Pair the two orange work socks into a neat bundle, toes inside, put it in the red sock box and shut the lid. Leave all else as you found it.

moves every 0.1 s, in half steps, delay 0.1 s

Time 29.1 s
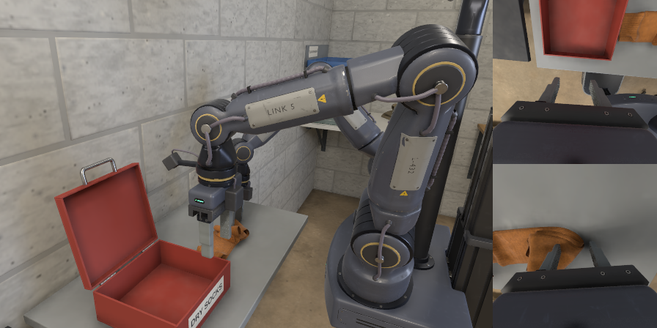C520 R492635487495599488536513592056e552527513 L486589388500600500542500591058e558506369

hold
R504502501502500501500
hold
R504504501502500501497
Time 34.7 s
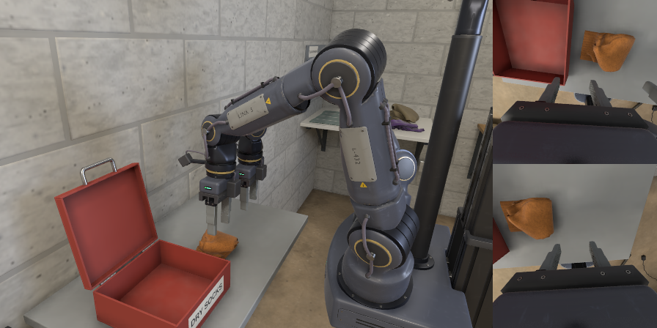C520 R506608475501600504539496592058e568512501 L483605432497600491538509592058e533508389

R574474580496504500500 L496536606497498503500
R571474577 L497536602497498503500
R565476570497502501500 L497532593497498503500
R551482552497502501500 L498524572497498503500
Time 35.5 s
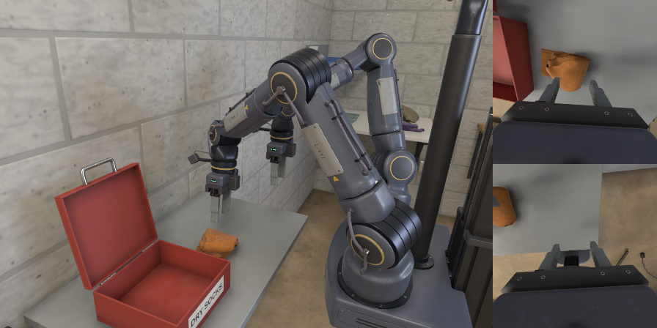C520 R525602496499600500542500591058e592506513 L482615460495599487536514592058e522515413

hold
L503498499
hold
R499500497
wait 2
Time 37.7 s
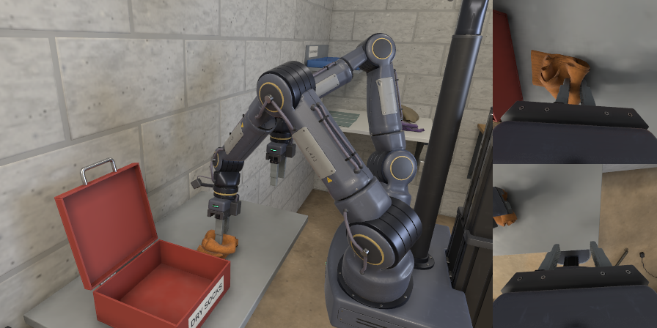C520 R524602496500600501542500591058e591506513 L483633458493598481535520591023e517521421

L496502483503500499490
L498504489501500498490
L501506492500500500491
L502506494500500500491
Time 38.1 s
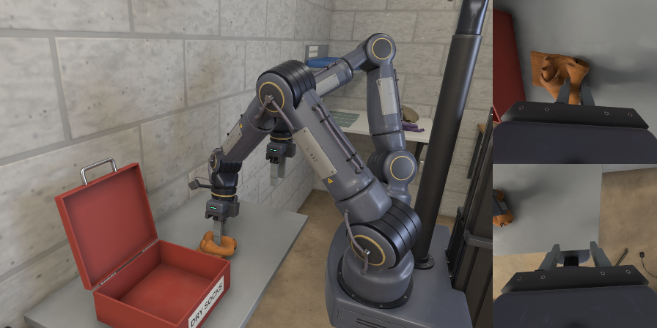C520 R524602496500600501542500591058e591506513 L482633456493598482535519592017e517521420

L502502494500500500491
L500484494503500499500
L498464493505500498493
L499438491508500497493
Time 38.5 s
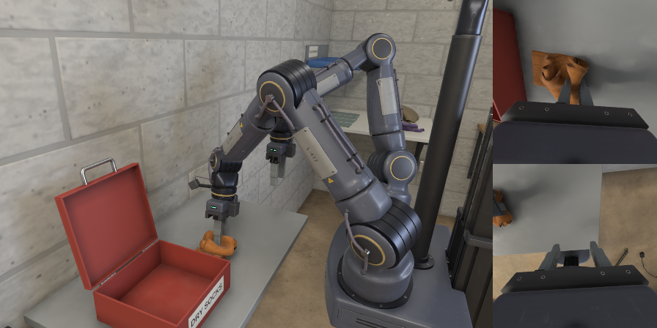C520 R524602496500600501542500591058e591506513 L482631455493598483535518592013e518519417

L499416491510500495493
L499408491510498495500
L498408493510498497500
L498410493510500497500
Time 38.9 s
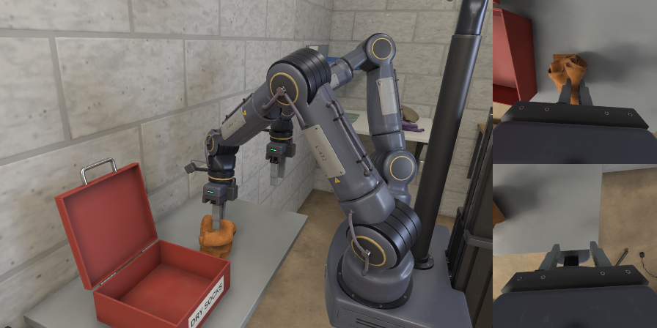C520 R524602496500600501542500591058e591506513 L481615454496599490535511593012e524513406

L497410490510500495500
L495410481510500495500
L489420468508500497500
L479434447507502498500
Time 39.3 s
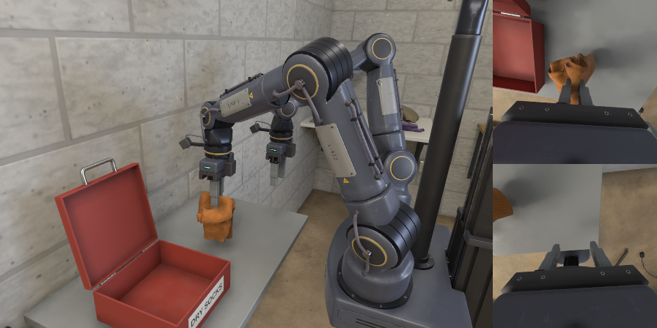C520 R524602496500600501542500591058e591506513 L480596451499600497536504593012e529509396

L470454428505502498500
L464474416
L461490410501502498500
L461500410
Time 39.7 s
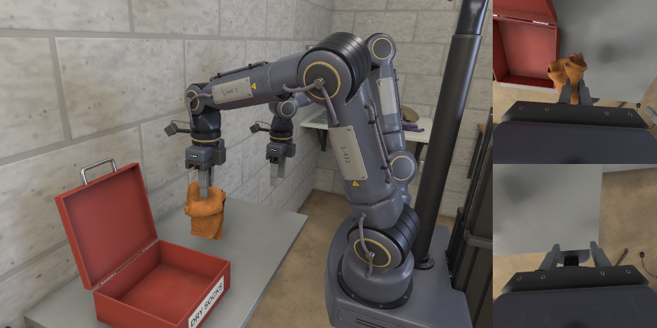C520 R524602496500600501542500591058e591506513 L473588436500600500537500593012e532509388

L461500410
L460502408499502502500
L461500410
L461500410500502500500
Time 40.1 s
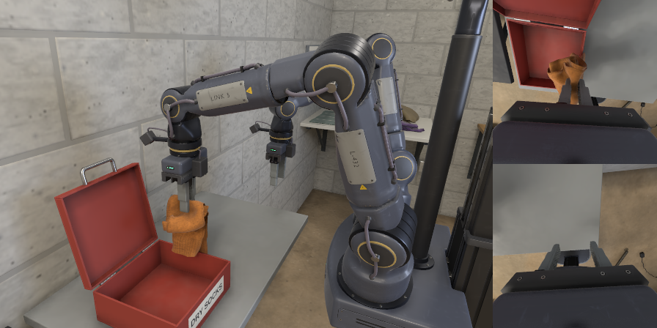C520 R524602496500600501542500591058e591506513 L466589419500600500538500592012e533509384

L461500410500502500500
L463502411
L466500416500502500500
L473500432
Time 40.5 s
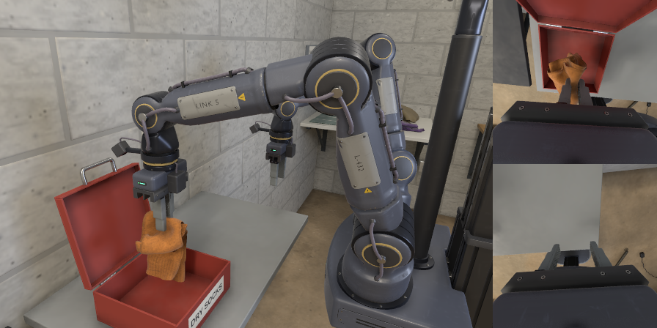C520 R524602496500600501542500591058e591506513 L456589399500600500539500592012e530511380

L480500452
L491498477
L498498493
hold
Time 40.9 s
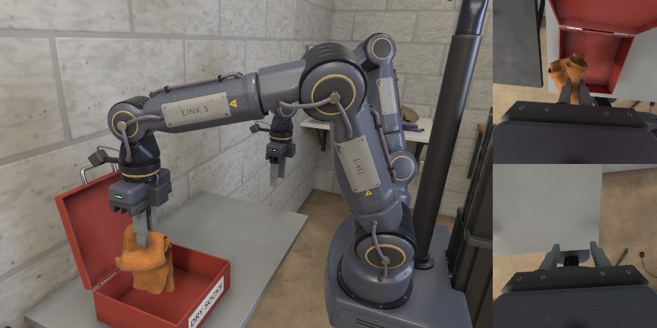C520 R524602495500600501542499591058e591506513 L452589390501600500540500592012e528512380

hold
hold
hold
hold
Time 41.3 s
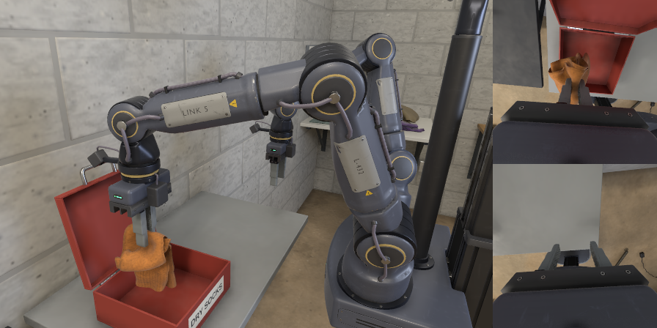C520 R524602496500600501542499591058e591506513 L452589390500600500540500592012e528512380

hold
hold
hold
hold
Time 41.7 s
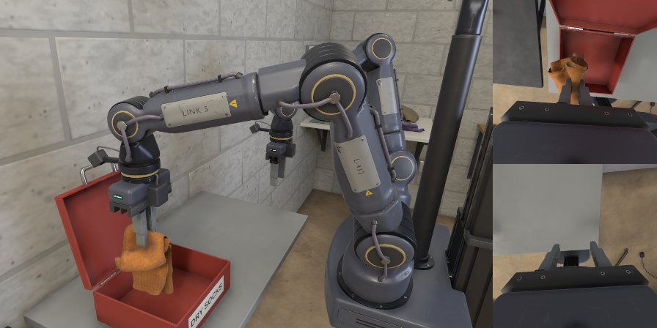C520 R524602496500600501542499591058e591506513 L452589390500600500540500592012e528512380

hold
hold
hold
hold
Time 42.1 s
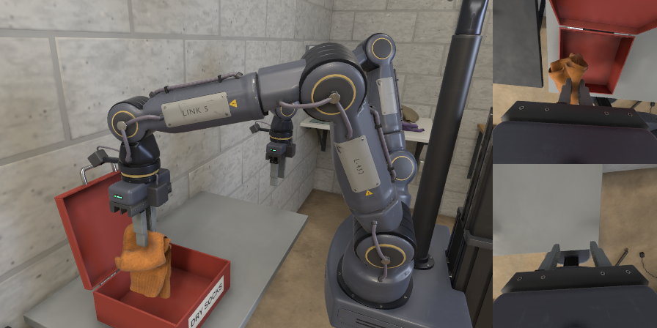C520 R524602496500600501542499591058e591506513 L452589390500600500540500592012e528512380

hold
hold
L502518501
L500542500499502502500
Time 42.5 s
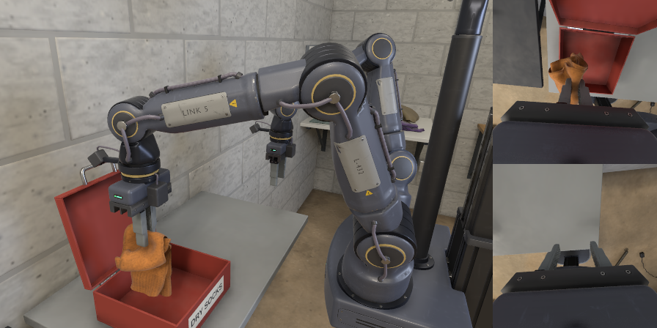C520 R524602496500600501542499591058e591506513 L452589390500600500540500592012e528512380

L500564500
L499568502
L506566513
L513554528
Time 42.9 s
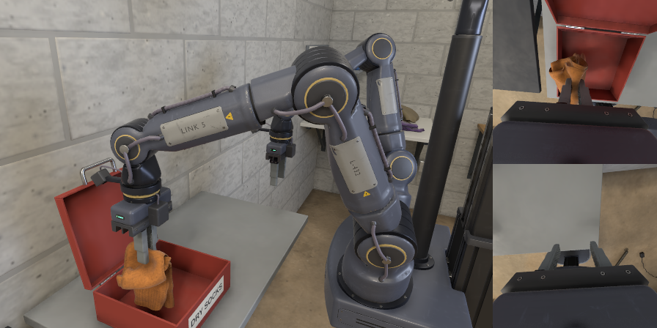C520 R524602496500600501542499591058e591506513 L452603390500600500541501591012e524514380

L520544542
L524538550
L524536550
L526538550
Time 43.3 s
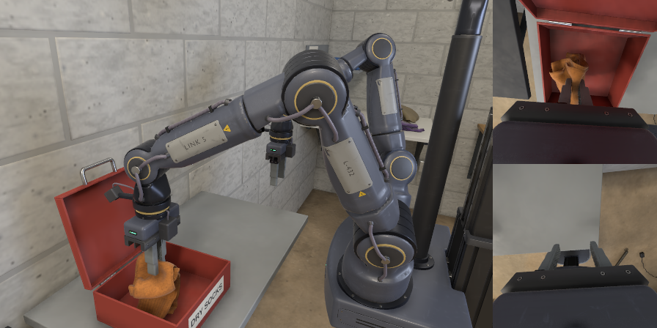C520 R524602496500600501542499591058e591506513 L456612399500600499541501591012e522515383

L525536548
L525536548
L520538542
L517538534
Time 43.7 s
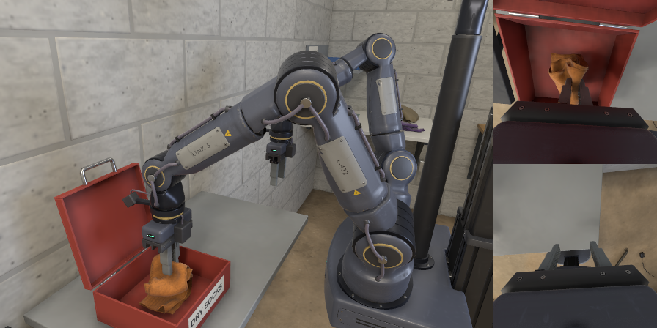C520 R524602496500600501542499591058e591506513 L460619408500600499541501591012e520515386

L511536521
L505536508
L502534501
L501530498502500501533
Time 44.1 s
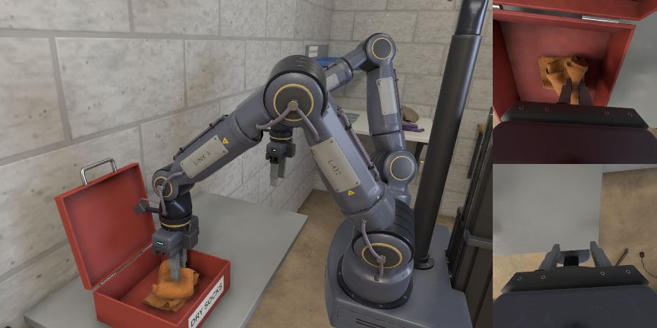C520 R524602496500600501542500591058e591506513 L462628413500600499541501591012e516518389

L503520499
hold
hold
hold
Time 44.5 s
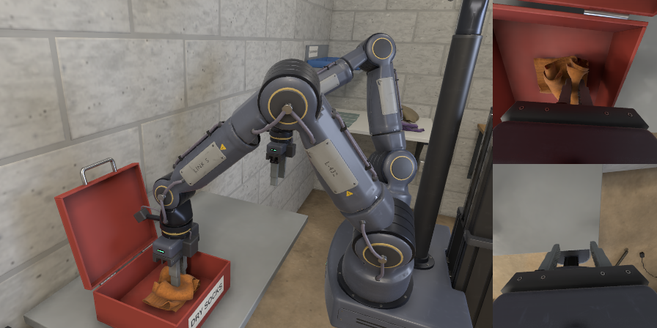C520 R524602496500600501542500591058e591506513 L462631413499600500541500591024e515519390

hold
hold
hold
L501500498
L501482498
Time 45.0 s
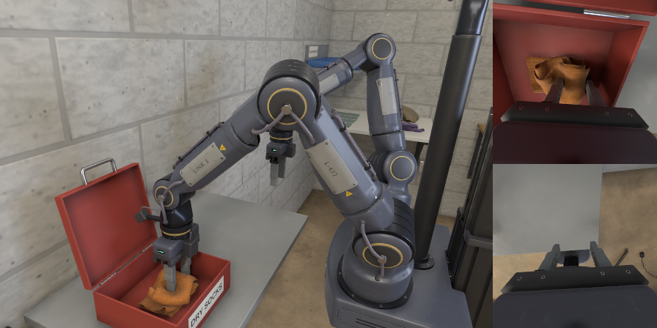C520 R524602496500600501542500591058e591506513 L462631413499600500541500591045e515519390

L503460499
L503440499500502500500
L501426498
L499422497499508502500
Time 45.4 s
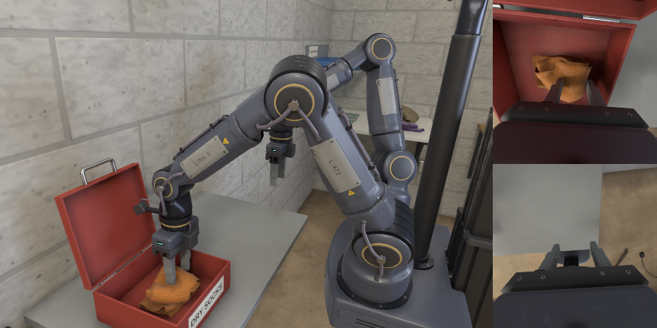C520 R524602496500600501542499591058e591506513 L462622412499600500542500591045e520515388

L493420495499518504500
L490426494498528506500
L486430491497534507500
L485432488496538509500
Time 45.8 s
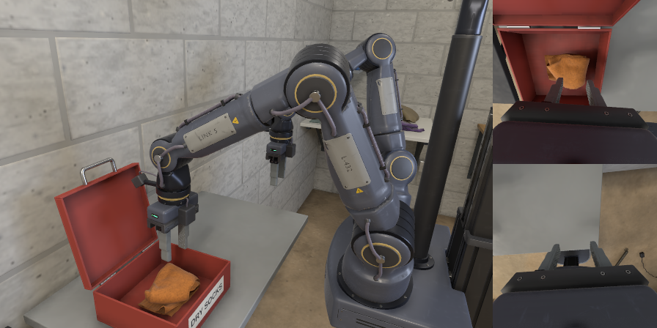C520 R524602496500600501542499591058e591506513 L460607411496600499554503584045e527512384

L485434488496538509500
L485432490495538509500
L484432492495538509500
L484434492496536509500
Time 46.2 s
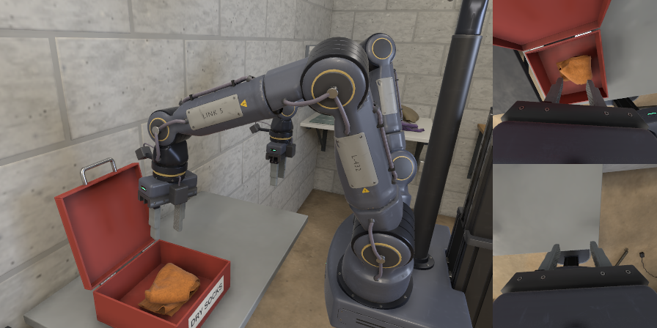C520 R524602496500600501542499591058e591506513 L457595409490600498572508569045e531510382

L485434490496538509500
L485434490496538509500
L483434494496536509500
L480436497497538507500
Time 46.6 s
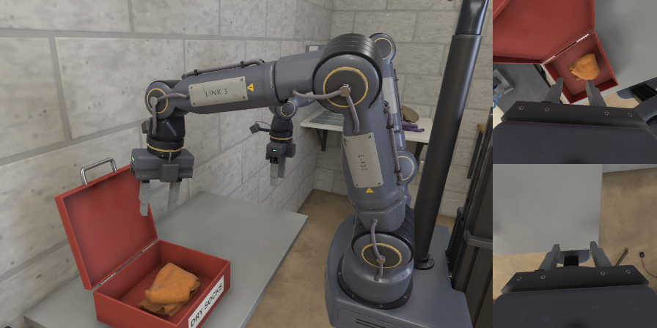C520 R524602496500600501542499591058e591506513 L453582407484599499587515547045e535509380

L474438501496538509500
L469444508496538509500
L465446514496538509497
L463450518496538509500
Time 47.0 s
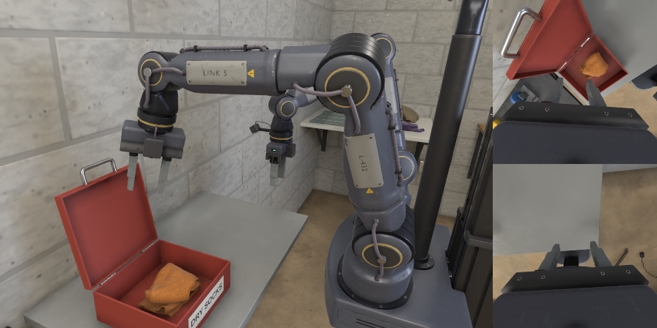C520 R524602496500600501542499591058e591506513 L447568408477597503596522518045e533509380

L461450519496538509500
L458450520496538509497
L458454520496536509500
L460460521496534509500
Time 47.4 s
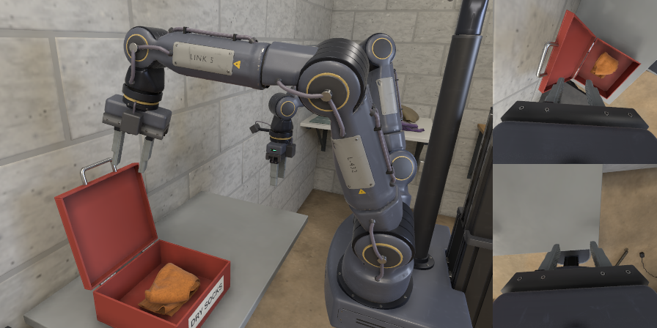C520 R524602496500600501542499591058e591506513 L438558412472596507596528491041e527512383

L460468521497532507500
L461482519497528507500
L459498518498524506500
L463508518498520506500
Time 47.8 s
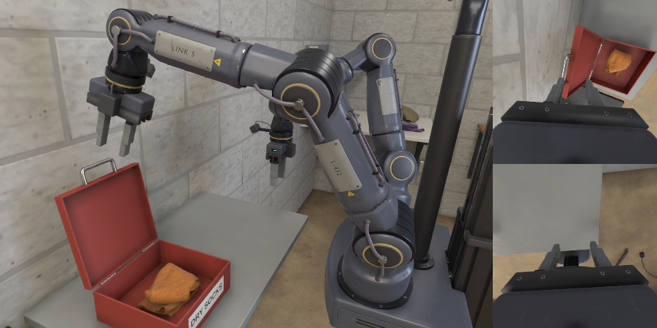C520 R524602496500600501542499591058e591506513 L430552416470595511590532472041e520515386

L468510516500516504500
L483506511500510504500
hold
L502498501
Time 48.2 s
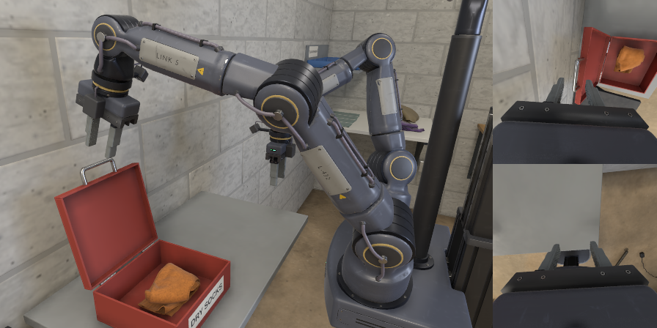C520 R524602496500600501542499591058e591506513 L423554419469594514585534461041e515519388

hold
hold
L499514502500498500496
L495530502501498498487
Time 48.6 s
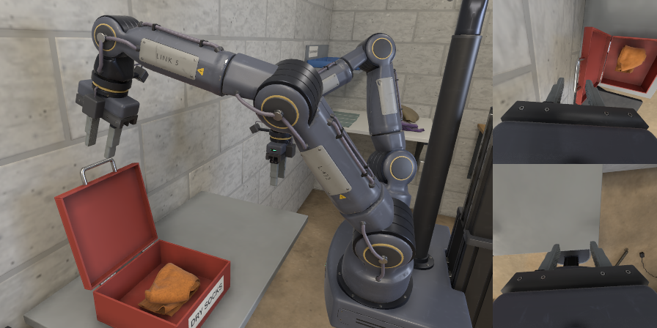C520 R524602496500600501542499591058e591506513 L423554419468594514585535461041e515519388

L492538503
L490536505500500500481
L492532505
L494528504
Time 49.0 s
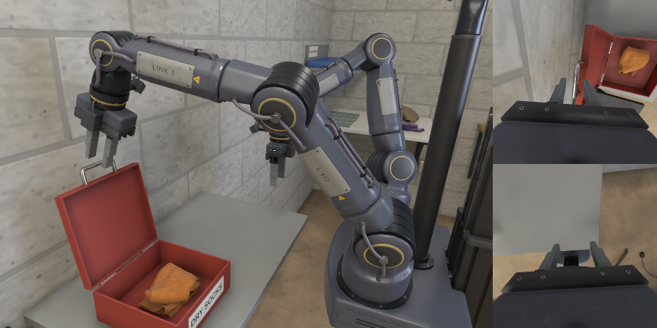C520 R524602496500600501542499591058e591506513 L421562420469594514586534462022e513521388

L497516503
hold
hold
L504498501500500500486
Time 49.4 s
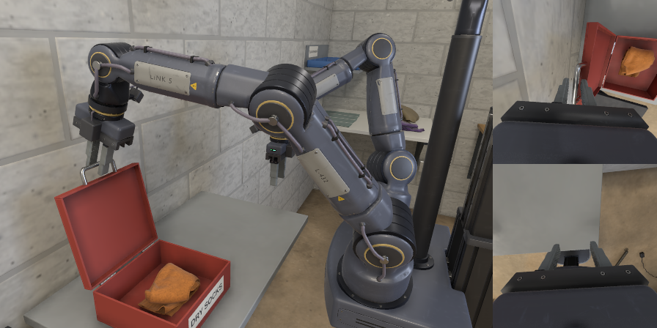C520 R524602496500600501542499591058e591506513 L420565420469594514586534462022e512521388

hold
hold
hold
hold
L502498501500500500497
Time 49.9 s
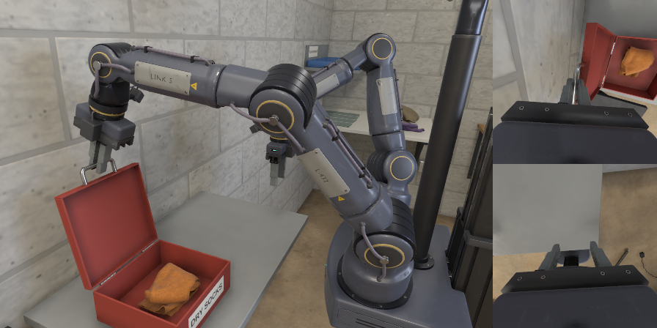C520 R524602496500600501542499591058e591506513 L420565420469594514586534462009e513521388

hold
hold
L505496498
L523494491
L546490481501498503500
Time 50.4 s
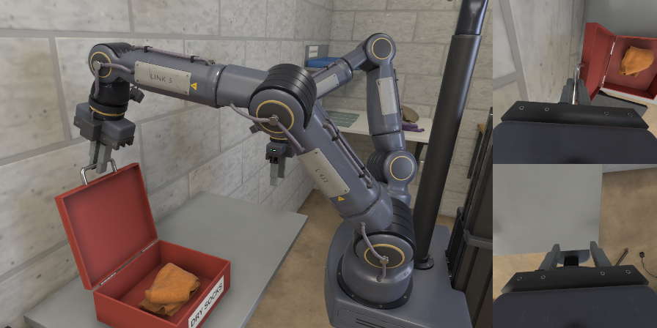C520 R524602496500600501542499591058e591506513 L421565420469594514586534461009e513521388

L572488468503498503500
L590492461503498503500
L597500458503498503500
L597508458503498503500
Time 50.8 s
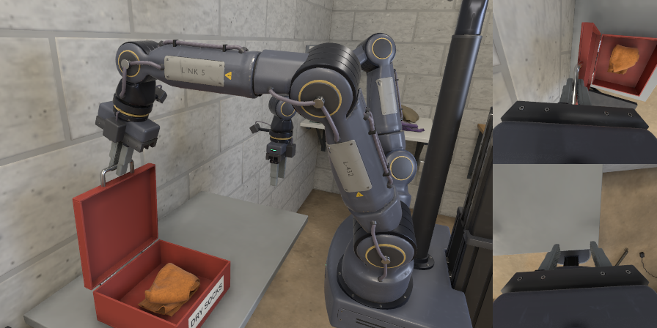C520 R524602495500600501542500591058e591506513 L437564412466593515584537462009e532511378

L599520459503498503500
L597528460503498503500
L593538463503500503500
L588546465
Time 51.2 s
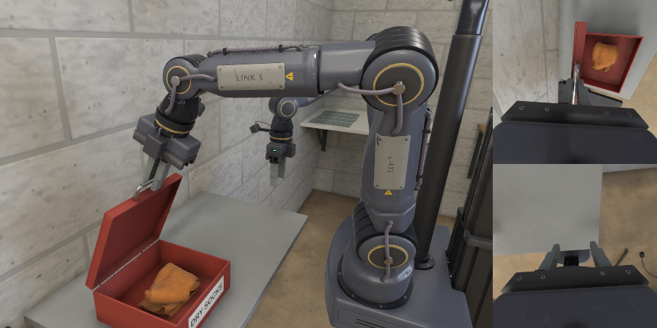C520 R524602495500600501542499591058e591506513 L454568405463591516583541462009e548507372

L584556466503498503500
L579562468
L573570470501500503500
L566576474503500503500
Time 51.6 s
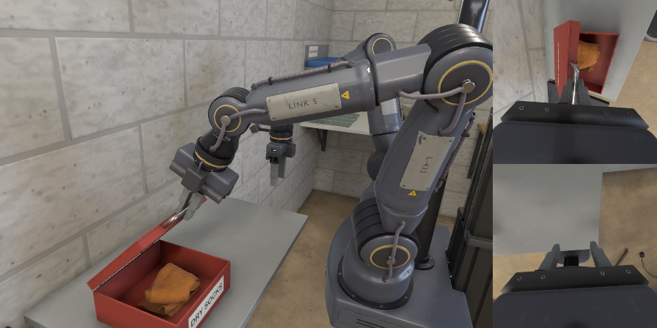C520 R524602495500600501542499591058e591506513 L472583397459590517582544463009e569505369

L557580479503500503500
L550582483501500503500
L539576487501500503500
L530566490
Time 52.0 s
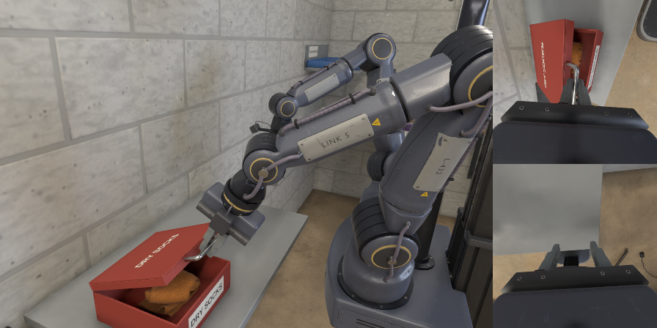C520 R524602495500600501542499591058e591506513 L482599392456588519581547465009e573506369

L524560494501502503500
L519560496
L516556498502502501500
L511548498500502500500
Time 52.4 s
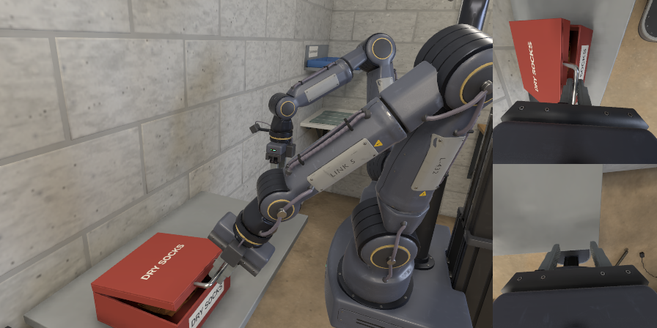C520 R524602495500600501542499591058e591506513 L485611391455587520580549465009e568505369

L507530498
L506516500
L504506500
L504506500
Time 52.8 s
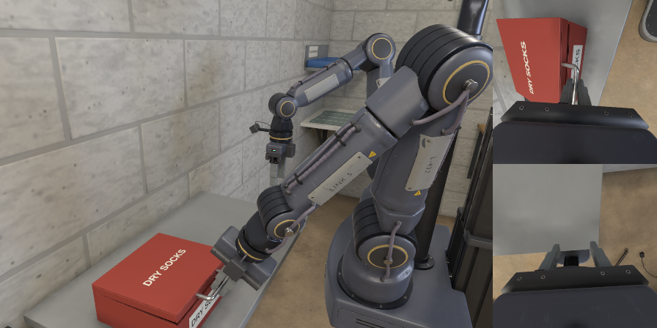C520 R524602496500600501542499591058e591506513 L486617391455587520579550465009e562506369

L504506500
L504506500
L504506501500500500500
L504506500500500500509
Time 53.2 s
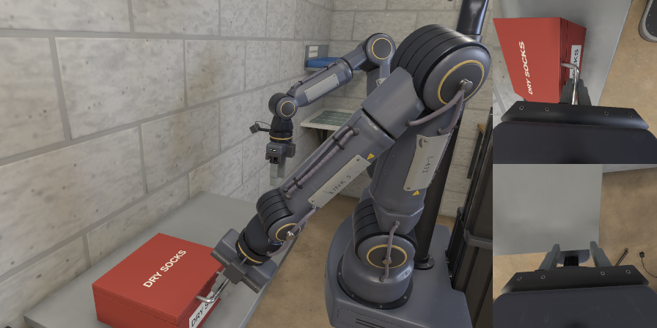C520 R524602496500600501542499591058e591506513 L486618391454587520579550466009e560506369

L504504500
L504504500498502499500
hold
L500496500
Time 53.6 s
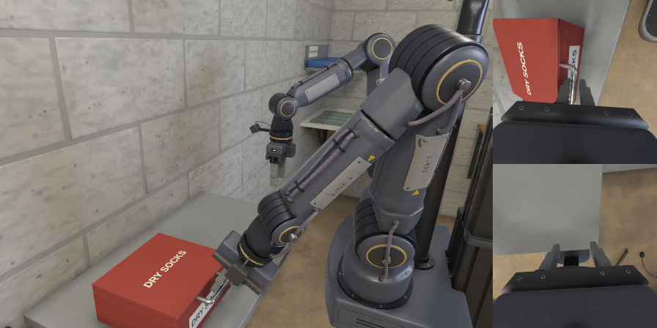C520 R524602496500600501542500591058e591506513 L487619391454587520579550465018e560506369

L508480497
L518462492
L526450488
L528444489500500500506
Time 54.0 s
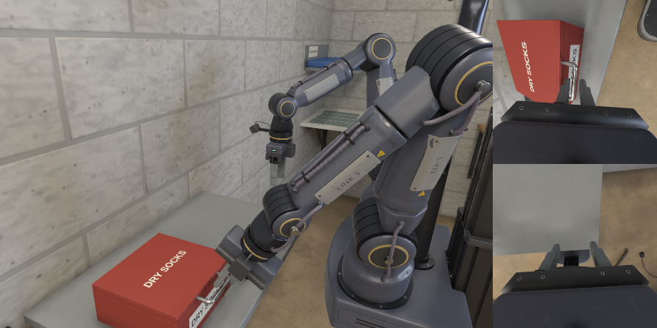C520 R524602496500600501542499591058e591506513 L490613389454587520579550465018e570506369

L526442488e584506509
L525436490500500500530
L520430493
L517426496500500500540
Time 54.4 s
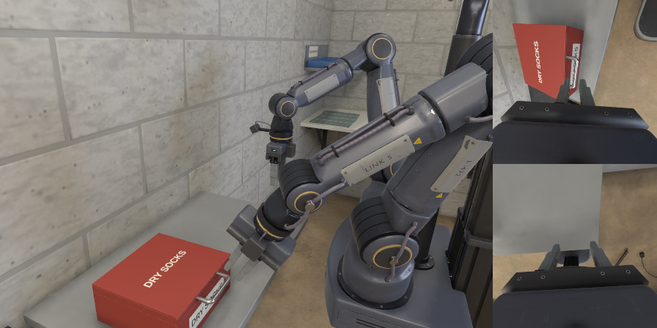C520 R524602496500600501542499591058e591506513 L494600387454587520579550465027e588508370

L512434496501500498533
L510450497
L505472498
L503488499
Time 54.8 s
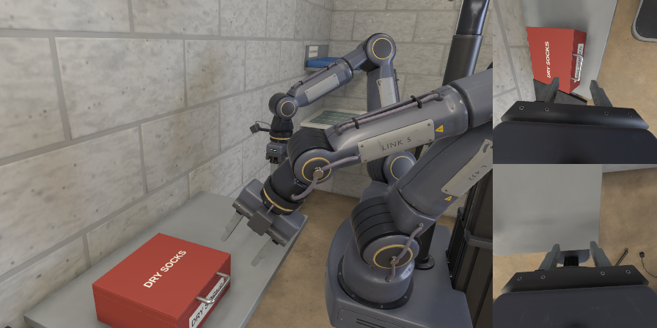C520 R524602496500600501542499591058e591506513 L496589386455587520580549465060e596510371

L500498500
hold
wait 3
L500500500
hold
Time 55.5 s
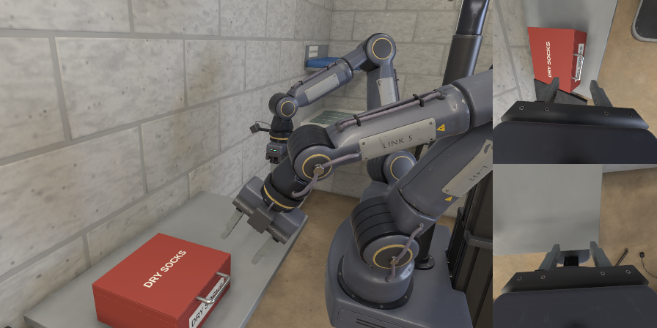C520 R524602496500600501542500591058e591506513 L496589386455587520580549465060e595510371

hold
hold
hold
hold
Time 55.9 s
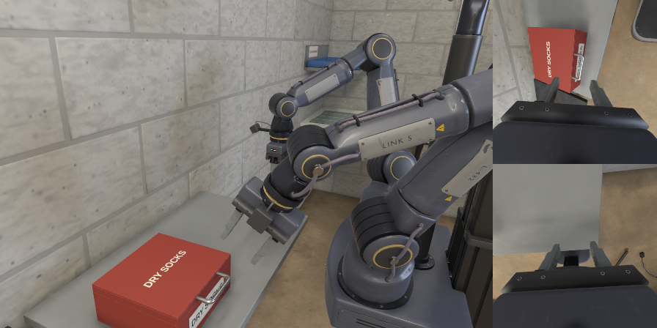C520 R524602496500600501542500591058e591506513 L496589386455587520580549465060e595510371

hold
hold
hold
hold
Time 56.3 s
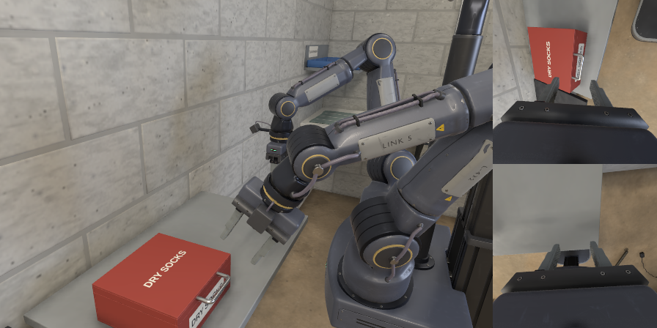C520 R524602496500600501542500591058e591506513 L496589386455587520580549465060e595510371

done
